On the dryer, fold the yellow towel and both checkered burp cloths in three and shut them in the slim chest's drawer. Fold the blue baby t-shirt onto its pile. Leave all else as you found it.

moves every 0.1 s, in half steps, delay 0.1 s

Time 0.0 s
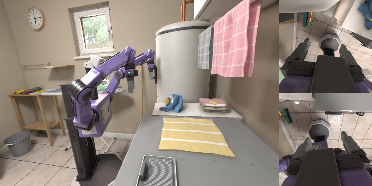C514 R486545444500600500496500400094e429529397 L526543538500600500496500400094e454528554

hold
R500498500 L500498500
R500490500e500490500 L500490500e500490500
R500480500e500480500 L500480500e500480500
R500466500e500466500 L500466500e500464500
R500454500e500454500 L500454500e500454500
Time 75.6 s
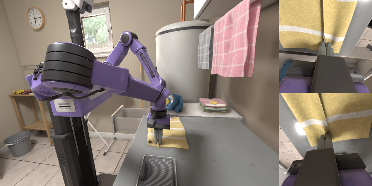C514 R515590373497600502597503475004e463501317 L525590435496600501404496526006e487467464

hold
hold
hold
R501504496498502499508 L502502499500502500497
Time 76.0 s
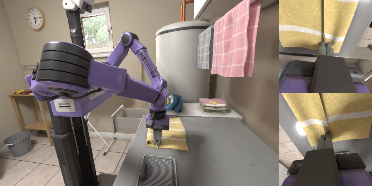C514 R515590372497600502597503474005e463501316 L525590434496600501404496526006e488468463

R501502496498502499510 L502502499500502500504
R501498496498502501504 L502498499
R502492499499502502503 L502494499500500500511
R502486499 L502488499
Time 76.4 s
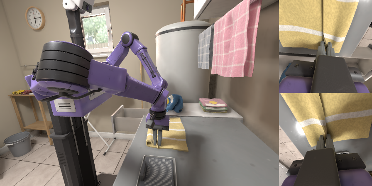C514 R515589372496600501596504473009e463501317 L526590434496600501404496527018e488468464

R504482499500500500519 L502482499501500498509
R504476499 L505476497
R507470498500500500523 L507470498500500500507
R511468497 L511468497
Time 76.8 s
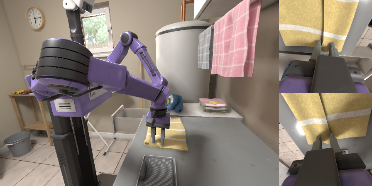C514 R515587372496600501596504473034e462499317 L526587434497600502404496527034e486466464

R518468497500500500500 L518468497
R531470492500498500500 L535470494500498500500
R549474489501496502500e512504510 L553472490499496502500
R570476481501496502500 L577474487
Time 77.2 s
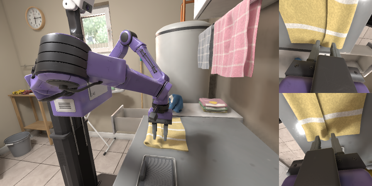C514 R520581370496600501596504474034e463498318 L531581433496600501404496526034e486465466

R586478477501496502500 L594478484499496502500
R588482478499496502500 L596482484499496502500
R576486482500496500500 L585486485
R551490488 L557492491500496500500
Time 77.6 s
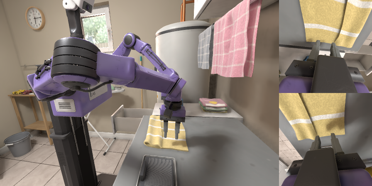C514 R532579368495600501597506476034e468499322 L544579431495600501403495524034e492471466

hold
L511498497
R502498499500500500500
hold
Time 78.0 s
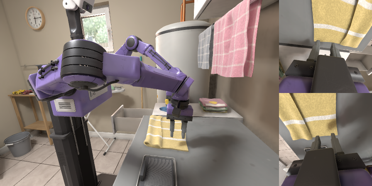C514 R535578367495600501597505477034e469500324 L548578430495600501403495523034e494473466

hold
hold
R507510498 L507508498
R514520494500498500500 L516518496502498501500
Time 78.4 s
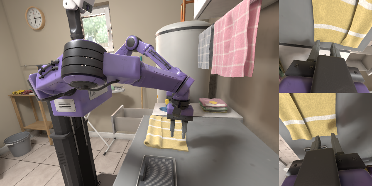C514 R535578367495600501597505477034e469500324 L548579430495600501403495523034e494473466

R526536491499496502500 L527534493501496502500
R532546489501494502500e522538517 L534546491
R530550490e522542517 L531550492501496502500
R523546494501496502500 L524548495499496502500
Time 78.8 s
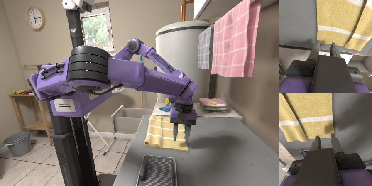C514 R539584365493600501597507479034e472504326 L552584429493600502403493521034e498480464

R511542497 L513542498
R506536500500498500500 L507536498
R502528499 L502528499
R502522501 L502522499
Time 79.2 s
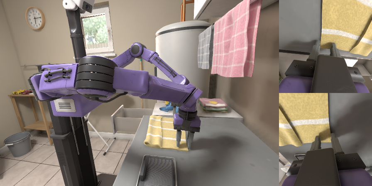C514 R541590365493600502598508480034e474508328 L554590429493600501402493520034e501485463

hold
hold
L500504500
hold
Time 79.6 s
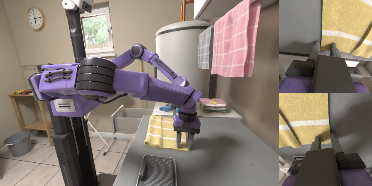C514 R541591365493600502598507480034e474509328 L554591429493600501402493520034e501486463

hold
R498506499500500500493 L498504499500500500493
R496506501500500500490 L496504501500500500490
R494506500500500500495 L496504501500500500494
R491506502499500502490 L493504502500500500490
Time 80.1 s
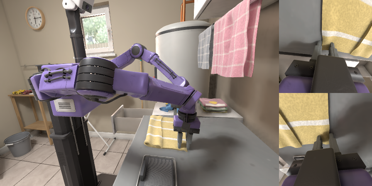C514 R541591365494600502598506480022e474509328 L554591429493600501402493520022e501486463

R491506502499500502494 L493504502
R492508500499500502497 L493504502500500500496
R491508502 L493504502
R491506502499500502493 L493504502502500501496
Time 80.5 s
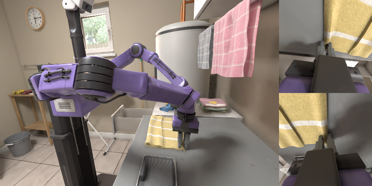C514 R540591365494600501598506480011e474508327 L553591429493600501402493520011e500485463

R491506502 L491504502
R492506500 L491506502
R492506500 L491504502
R490506499 L491504502
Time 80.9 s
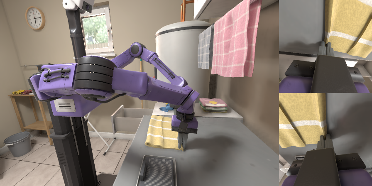C514 R539591366493600501598507480006e473508327 L551591429493600502402493520006e500484463

R492506500 L493504502
hold
hold
hold
hold
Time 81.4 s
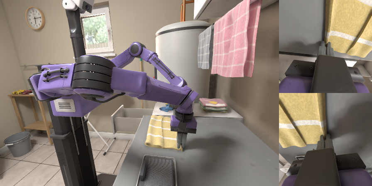C514 R538591366493600501598507480006e473508327 L551591429493600502402493520006e499483463

hold
Le511504520
Le523510544
Le531518565
L499506502e537528575
Le535536579
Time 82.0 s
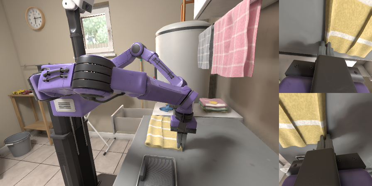C514 R538591366493600501598507480006e473507327 L551591429493600502402493520006e503485470

Le535544579
Le533552578
R498504499501500498500 L501504502499498498500e527548570
R498500499498500493500 L501500502498498493500e515526554
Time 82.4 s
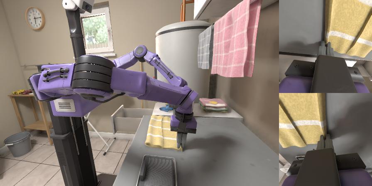C514 R538591366493600501598507480006e473507326 L551591429493600502402493521006e508491481

R498494499496500486500 L501494502496498484500
R496488499494500477500e477484472 L499486502495500476500
R494480500492500469500 L498480501495500467500
R494476500492500464500 L495476503492500464500
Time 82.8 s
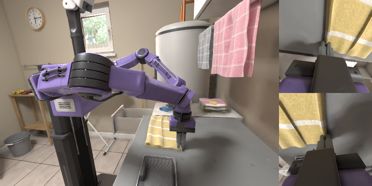C514 R538590366501600499598499480006e470505323 L551590429501600500402501520006e507489487

R491476502492500462500 L491474502492500462500
R491478502493500460500 L491476502492500462500
R491480502493500460500 L491478502493500460500
R489482501492500462500 L491480502493500460500e453432468
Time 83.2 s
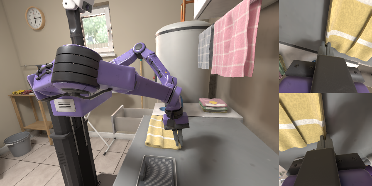C514 R537587366520598496596479480006e465501318 L550587430520598496404520519005e502479486

R489482503492500462500 L487482502491500460500
R486484504492500462500e470492475 L485482502490502462500
R484484504491500460500e473498478 L484484504490502462500
R482488505491500460500 L481488507492500462500
